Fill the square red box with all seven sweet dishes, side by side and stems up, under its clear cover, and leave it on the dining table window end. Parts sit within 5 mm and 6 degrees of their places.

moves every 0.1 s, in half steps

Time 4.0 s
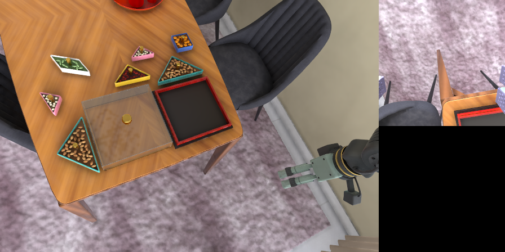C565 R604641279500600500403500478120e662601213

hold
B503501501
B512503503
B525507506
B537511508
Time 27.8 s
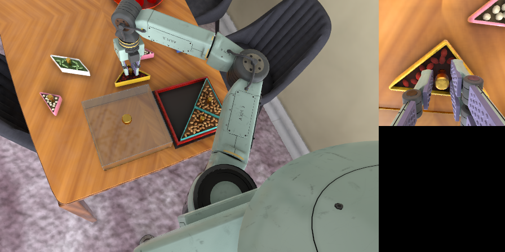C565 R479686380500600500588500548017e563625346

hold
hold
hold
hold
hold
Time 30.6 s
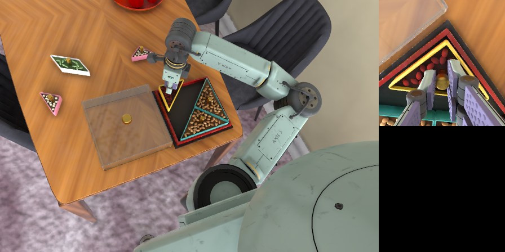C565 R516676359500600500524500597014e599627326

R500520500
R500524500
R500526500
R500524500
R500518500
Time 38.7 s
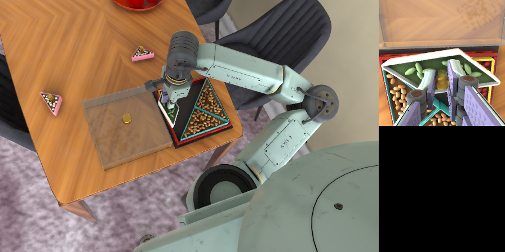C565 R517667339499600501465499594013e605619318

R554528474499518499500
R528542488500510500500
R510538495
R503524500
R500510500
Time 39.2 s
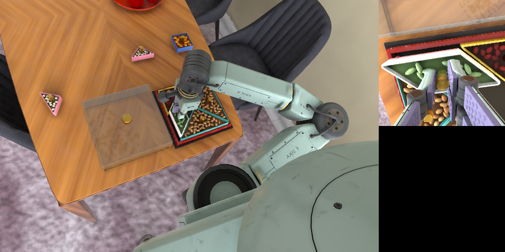C565 R525676335500600500473500596013e612623311

hold
hold
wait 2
R500502500
R501506501500502500500
R501512501
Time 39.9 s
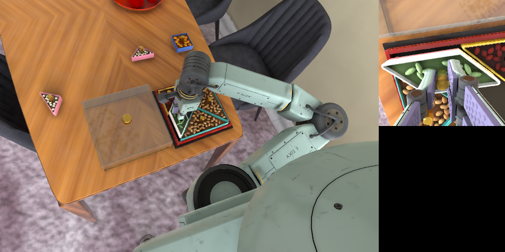C565 R525677335500600500473500596013e612624311

R500518500
R500524500
R500526500
R500524500
R500518500
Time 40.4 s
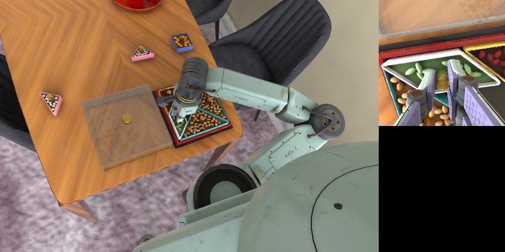C565 R525683335500600500474500597013e612627311

R500510500
R500506500
hold
hold
R500500500500500500522
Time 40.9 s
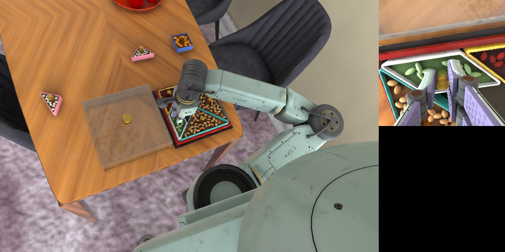C565 R525685335500600500474500597013e612627311

hold
hold
hold
hold
hold
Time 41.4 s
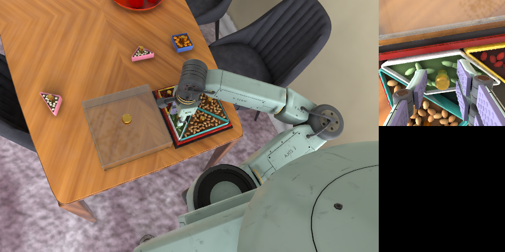C565 R525685335500600500474500597036e612627311

R500498500
R500488500
R500476500
R500460500
R500454506
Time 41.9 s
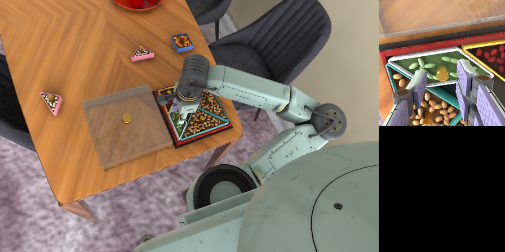C565 R525678335500600500474500597036e612625311

R501466523
R501488545
R502498576
R502500600
R504500616
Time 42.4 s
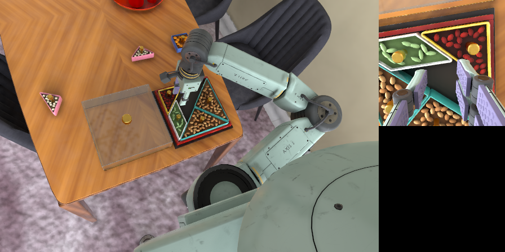C565 R526675354500600499474501597036e608623316

R502500620
R504500624
R504500622
R505502623
R504500627
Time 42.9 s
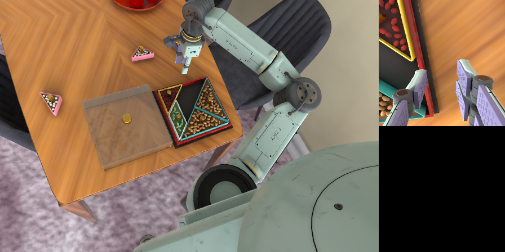C565 R527675383500600499474501597036e597624328

R502500623
R502500620
R504500624
R505502617
R503504599
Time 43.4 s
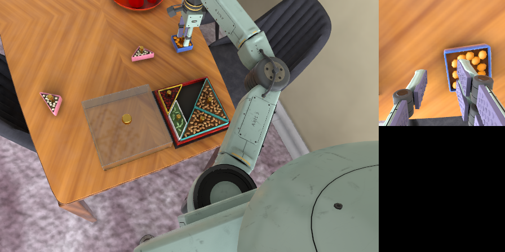C565 R528675418500600499474501597036e576624341

R501506578
R500512547
R501516523
R502512507
hold
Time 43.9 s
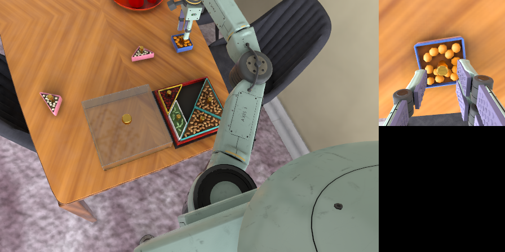C565 R528678427500600500474500597036e566625345

hold
R499508499
R497516500
R499526501
R499532501
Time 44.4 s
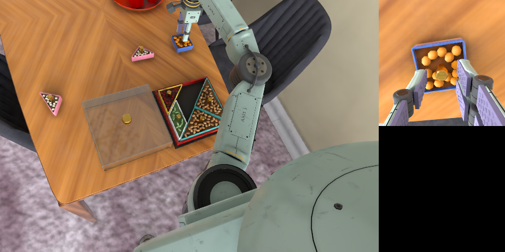C565 R528682427500600500474500597036e566627345

R500530500
R500524500500500500465
R500514500
hold
hold
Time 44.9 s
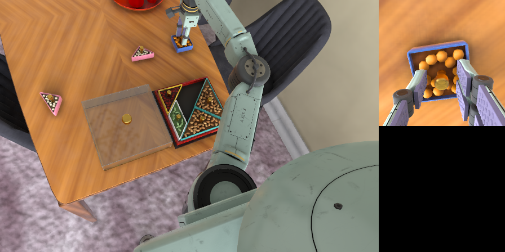C565 R528687427500600500474500597034e566629345

R500500500
hold
hold
hold
hold
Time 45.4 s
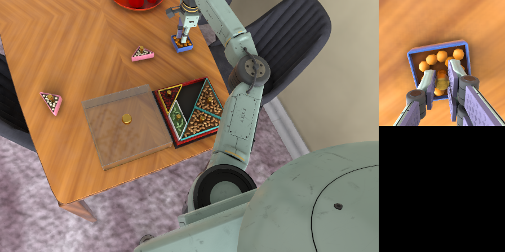C565 R528687427500600500474500597014e566629345

R500490497
R501478490500502500500
R505452469500510500500
R507434443500520500500
R510440413500530500500e581478463
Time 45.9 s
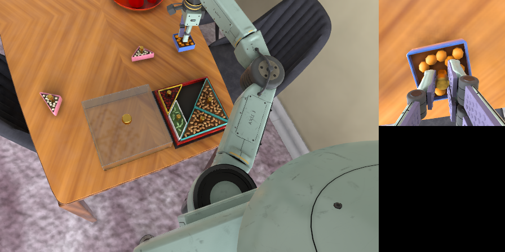C565 R529676418500600501484499599013e574625342

R512462393499536501500e589488455
R513482386496540502500
R513494381496542502500
R512498377497542500500
R513500381497540500500
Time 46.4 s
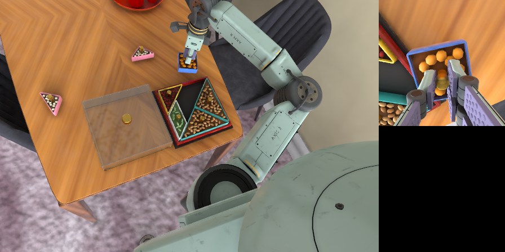C565 R532673388500600502521498598013e596622328

R513500381496542502500
R512500385496540502500
R508502404497534500500
R508508428497526500500
R504512455497516500500
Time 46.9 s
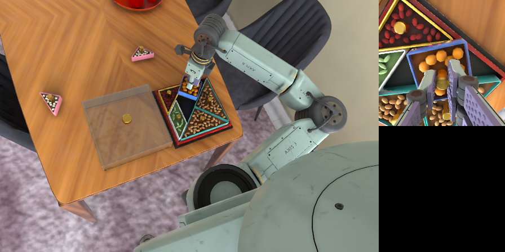C565 R534674363500600501549500587013e609621314

R502514480
hold
R500504500
hold
hold
R500500500500506500500
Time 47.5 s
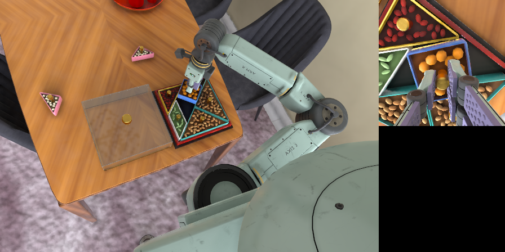C565 R534676361500600500550500587013e610621313

R501502499500510500500
R501502499500510500500
R501504499500506500500
R500512500
R499520499
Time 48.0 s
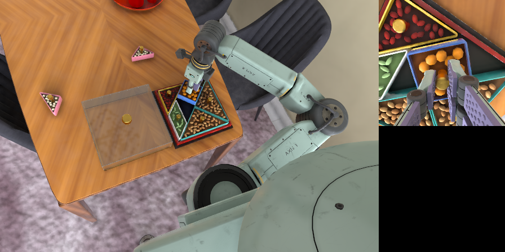C565 R535677361500600500555500583013e610622312

R499524499
R500526500
R501524501
R500518500
R500512500
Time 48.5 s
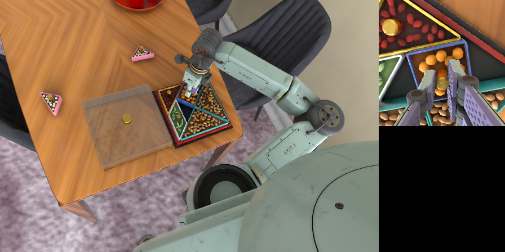C565 R535684361500600500555500583013e611625313

R500506500
R500502500
hold
hold
R500502500500500500522
hold
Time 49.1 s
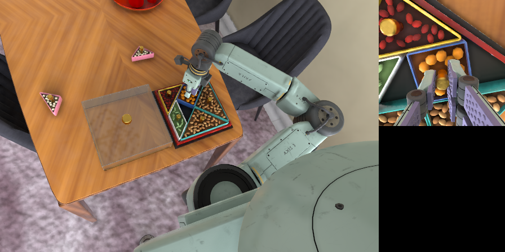C565 R535685361500600500555500583014e611625313

hold
hold
hold
hold
R500492500
